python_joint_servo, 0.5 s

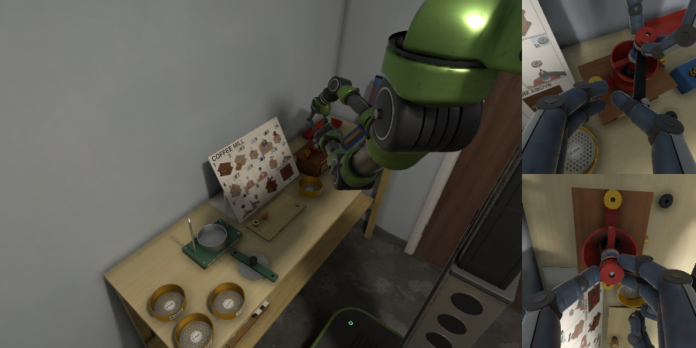R joints 26 22 80 23 -69 144, 618 -438 1008, 0 0 -100, -99 -14 0, 17, tips 0 -16 144, 12 17 146, -12 18 146. L joints -49 33 48 48 -34 62, 561 -356 995, 64 -37 -67, -50 -87 0, 4, tips 0 11 146, 12 -10 147, -12 -10 146. Torso joints 792. Base. Camera -14 707 1765, 51 -59 -62, -76 -65 -1
right.servo_j([0.450, 0.379, 1.403, 0.395, -1.197, 2.515])
right.gripper.move(0.017)
right.move_thumb(0.000, -0.016, 0.144)
right.move_index(0.012, 0.017, 0.146)
right.move_middle(-0.012, 0.018, 0.146)
left.servo_j([-0.862, 0.575, 0.831, 0.833, -0.602, 1.079])
left.gripper.move(0.004)
left.move_thumb(0.000, 0.011, 0.146)
left.move_index(0.012, -0.010, 0.147)
left.move_middle(-0.012, -0.010, 0.146)
torso.move(0.792)
base.move(0.000, 0.000, 0.000)

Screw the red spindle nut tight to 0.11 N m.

right.servo_j([0.423, 0.355, 1.437, 0.250, -1.126, 2.756])
right.gripper.move(0.002)
right.move_thumb(0.000, 0.009, 0.130)
right.move_index(0.012, -0.007, 0.135)
right.move_middle(-0.012, -0.007, 0.135)
left.servo_j([-0.863, 0.578, 0.826, 0.832, -0.598, 1.082])
left.gripper.move(0.006)
left.move_thumb(0.000, 0.013, 0.146)
left.move_middle(-0.012, -0.010, 0.147)
base.move(0.000, 0.000, 0.001)
